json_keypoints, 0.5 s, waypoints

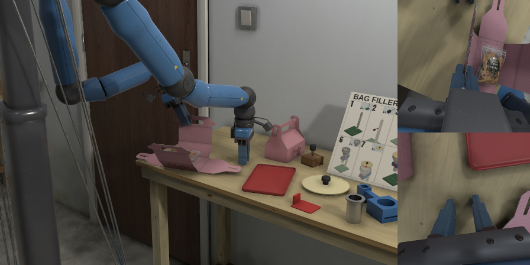R 593 -108 15, 0 0 -100, -76 -65 0, 31. L 461 58 133, 25 -39 -88, -84 -54 0, 5. Base. Camera -476 -1521 702, 50 80 -32, 85 -53 -1
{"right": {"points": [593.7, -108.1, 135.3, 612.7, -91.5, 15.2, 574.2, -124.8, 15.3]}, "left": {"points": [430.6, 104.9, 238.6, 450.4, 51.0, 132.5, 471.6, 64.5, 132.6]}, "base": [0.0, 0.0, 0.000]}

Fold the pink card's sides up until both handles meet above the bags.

{"right": {"points": [572.0, -124.6, 180.2, 589.7, -105.4, 60.3, 550.3, -137.8, 60.1]}, "left": {"points": [431.8, 105.9, 231.3, 453.8, 53.4, 125.2, 470.7, 64.1, 125.3]}, "base": [0.0, 0.1, 0.000]}
